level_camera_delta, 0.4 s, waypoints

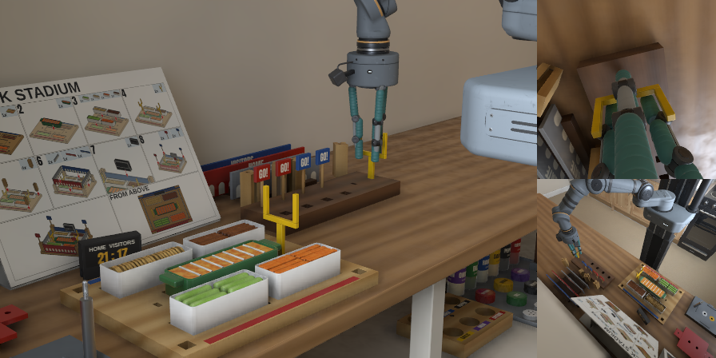R 203 374 1547, 1 100 0, 97 -1 -23, 30. Base. Camera 456, 0 27 96, 100 0 0

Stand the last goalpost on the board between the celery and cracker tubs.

R501509500500500500500
